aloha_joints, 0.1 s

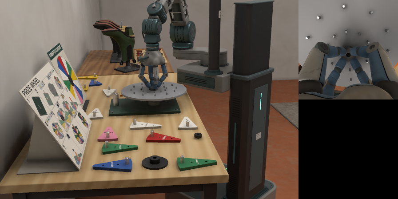R joints -27 -82 21 111 0 48 141, 86 419 107, 0 0 -100, 86 -52 0, 22, tips 0 -20 155, 21 0 155, 0 21 155, -20 0 155. Torso joints 588. Base. Camera -1088 1562 552, 69 -66 -30, -69 -72 -3
[-0.472, -1.440, 0.359, 1.940, -0.003, 0.840, 2.458, 0.14, 0.000, -0.020, 0.155, 0.021, 0.000, 0.155, 0.000, 0.021, 0.155, -0.020, 0.000, 0.155, 0.588, 0.000, 0.000, 0.000]

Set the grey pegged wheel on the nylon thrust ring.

[-0.471, -1.441, 0.366, 1.943, -0.002, 0.830, 2.459, 0.05, 0.000, -0.005, 0.147, -0.004, 0.000, 0.140, 0.000, -0.004, 0.140, 0.006, 0.000, 0.139, 0.588, 0.000, 0.000, 0.000]
